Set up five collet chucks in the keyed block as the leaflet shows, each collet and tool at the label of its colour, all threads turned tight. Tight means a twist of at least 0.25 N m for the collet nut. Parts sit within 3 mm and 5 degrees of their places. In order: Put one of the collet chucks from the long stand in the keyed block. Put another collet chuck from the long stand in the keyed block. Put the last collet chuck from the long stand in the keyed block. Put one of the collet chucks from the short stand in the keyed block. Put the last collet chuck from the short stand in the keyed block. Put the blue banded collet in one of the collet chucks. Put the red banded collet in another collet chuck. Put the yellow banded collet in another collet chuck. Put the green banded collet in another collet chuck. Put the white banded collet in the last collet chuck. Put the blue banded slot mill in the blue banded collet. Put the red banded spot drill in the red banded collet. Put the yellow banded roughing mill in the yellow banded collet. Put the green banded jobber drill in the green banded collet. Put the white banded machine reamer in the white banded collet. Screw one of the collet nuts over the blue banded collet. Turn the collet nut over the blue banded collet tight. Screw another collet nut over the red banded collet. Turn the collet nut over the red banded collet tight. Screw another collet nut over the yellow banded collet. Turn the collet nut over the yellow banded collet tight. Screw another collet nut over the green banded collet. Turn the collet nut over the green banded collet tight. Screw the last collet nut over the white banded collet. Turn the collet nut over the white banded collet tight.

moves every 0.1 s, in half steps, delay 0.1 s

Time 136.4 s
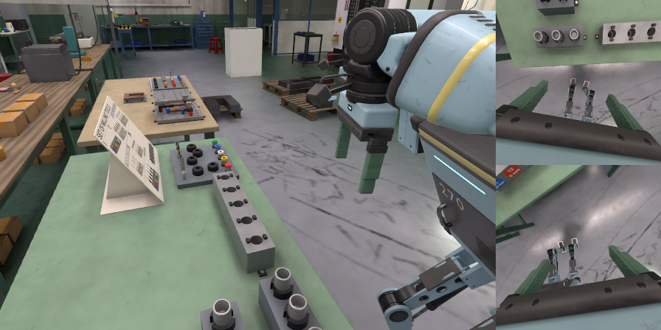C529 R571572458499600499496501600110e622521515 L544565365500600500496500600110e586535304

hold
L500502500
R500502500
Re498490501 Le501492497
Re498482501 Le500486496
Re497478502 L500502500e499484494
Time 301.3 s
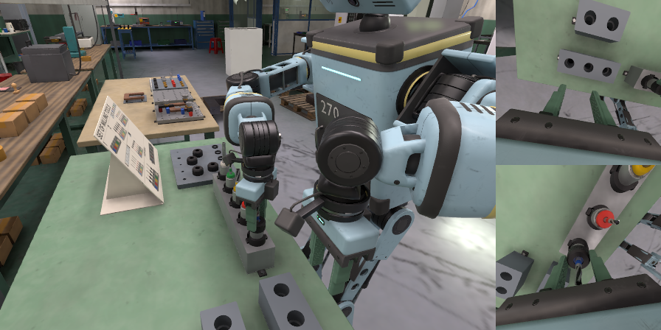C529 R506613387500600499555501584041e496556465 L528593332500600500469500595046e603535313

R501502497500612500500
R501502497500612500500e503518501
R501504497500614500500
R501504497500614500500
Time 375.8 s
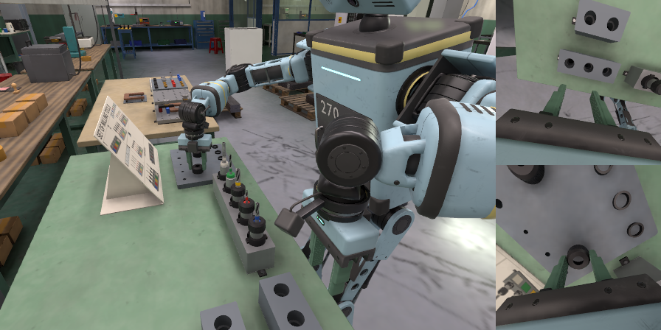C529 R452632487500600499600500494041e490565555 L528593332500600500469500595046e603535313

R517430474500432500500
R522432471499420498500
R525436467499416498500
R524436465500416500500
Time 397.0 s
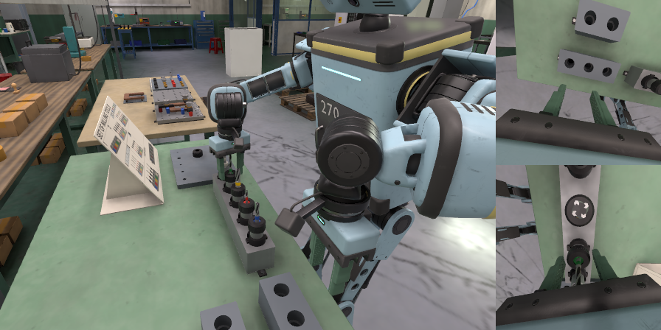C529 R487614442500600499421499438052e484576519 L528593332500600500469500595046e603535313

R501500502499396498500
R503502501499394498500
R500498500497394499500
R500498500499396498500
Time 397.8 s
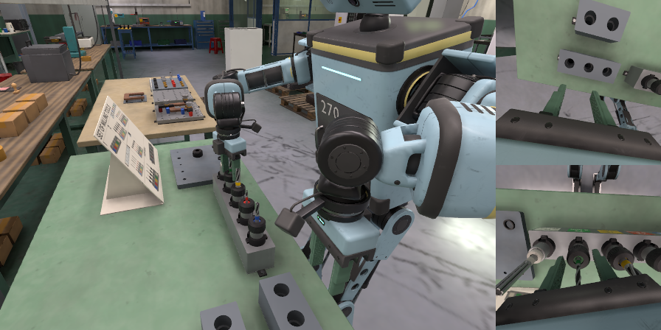C529 R487614442502600500565499424052e481565520 L528593332500600500469500595046e603535313

R500500500497394499500
R500500500497396499500
R498500501499396498500
R500498500500394500500
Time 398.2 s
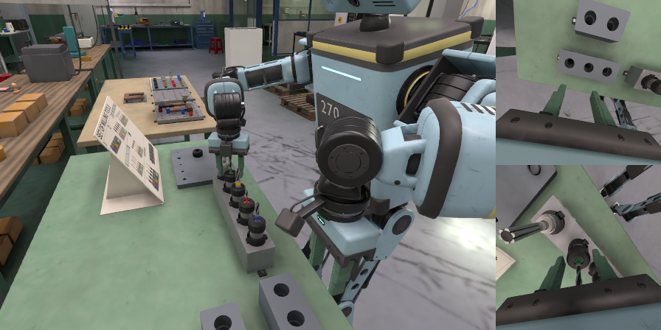C529 R486614442501600501600499494052e480563520 L528593332500600500469500595046e603535313

R500500500500400500460e496482498
R500500500499436498460
R500500500499476498460
R500500500500496500490
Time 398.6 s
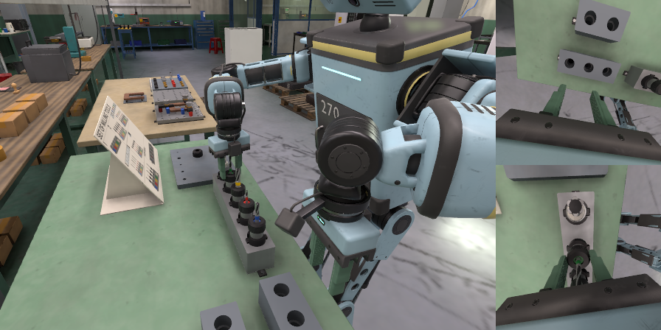C529 R486614442500600501586499551041e479560519 L528593332500600500469500595046e603535313

R500500500500506500490
R499500498498540501490
R499502498497578502500
R499502498495596503500
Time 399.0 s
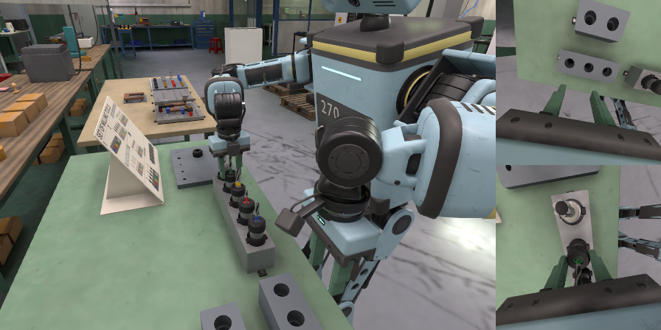C529 R486614442501600501595499532041e479560520 L528593332500600500469500595046e603535313

R499502498498598504500
R499502498501600502500
R499502498501600502500
R499502498501600502500
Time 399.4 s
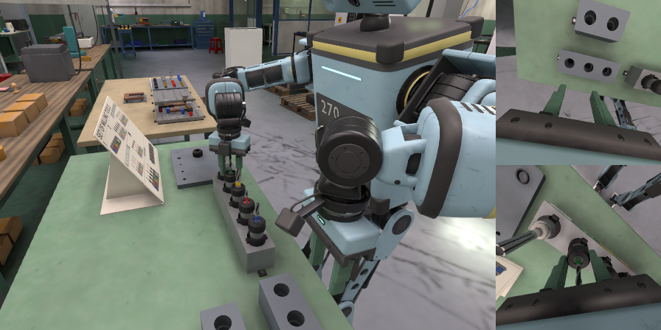C529 R487614442500600499591499458041e480563521 L528593332500600500469500595046e603535313

R497502499501598502500
R497502499501598502500
R498502501501596502500
R498502501500572500500
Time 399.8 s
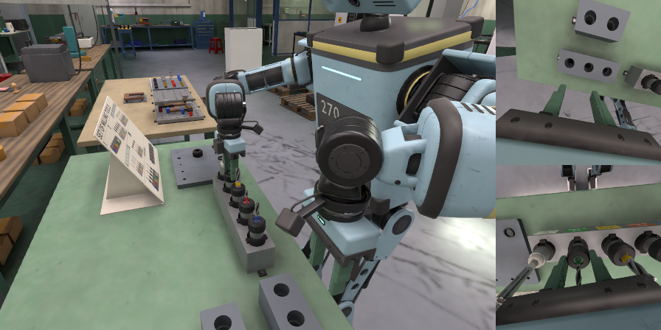C529 R487614442500600499538499407041e481567520 L528593332500600500469500595046e603535313

R498502501500540500500e499500498
R498502501503526501500
R498502501503522501500
R498502501502522499500
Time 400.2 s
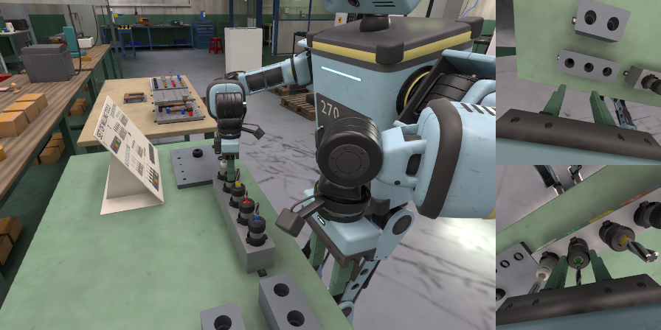C529 R487614442499600498509498400041e481568521 L528593332500600500469500595046e603535313

R498502501500522500500
R498502501501522502500
R498502501503522501500
R498502501502524499500
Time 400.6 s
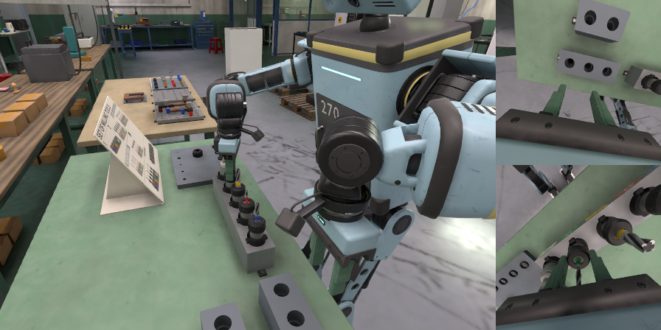C529 R487614442499600498490498401041e481569520 L528593332500600500469500595046e603535313

R498502501502524499500
R498502501502522499500
R498502501500524500500
R498502501501524502500
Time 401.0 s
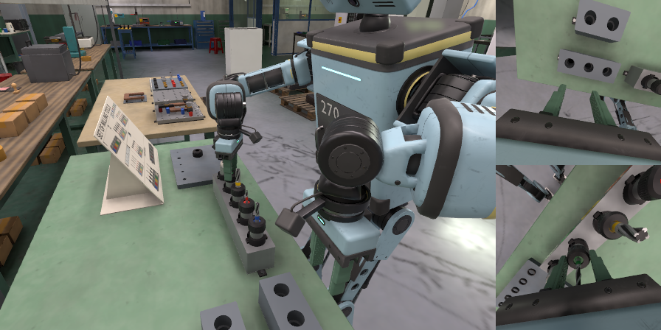C529 R486614442500600498473498404041e482570520 L528593332500600500469500595046e603535313

R498502501501522502500
R498502501500518500500
R500502500500514500500
R500500500500496500500
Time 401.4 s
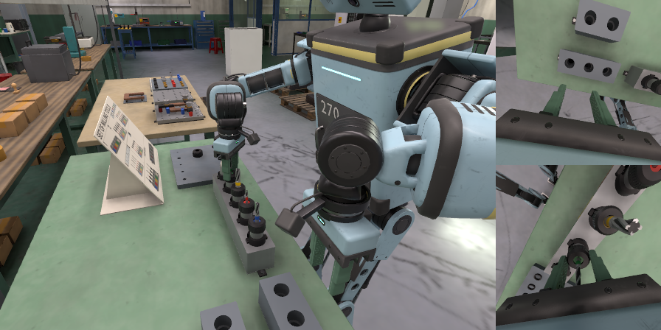C529 R486614442499600499460498408041e482570520 L528593332500600500469500595046e603535313

hold
hold
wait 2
R500500500500500500515
hold
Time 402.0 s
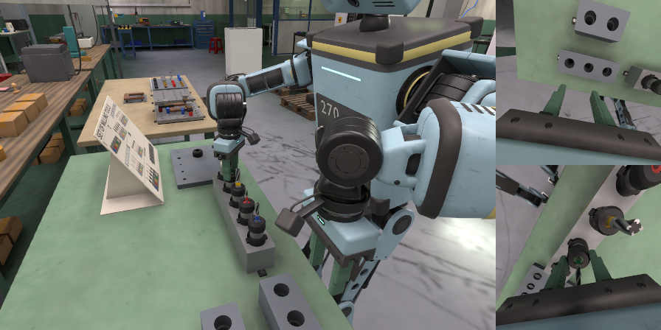C529 R486614442499600499462498407041e482570520 L528593332500600500469500595046e603535313

hold
hold
R500494500
R500478500
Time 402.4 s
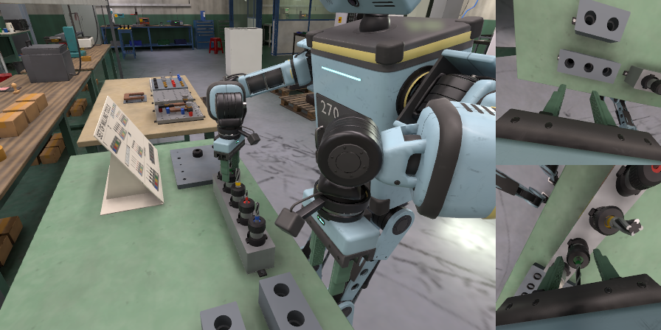C529 R486614442499600499462498407056e482570520 L528593332500600500469500595046e603535313

R499456498500498500500e491468496
R499430498500492500500e485438497
R498416504500484500500e481414504
R491414517500474500500e488420516
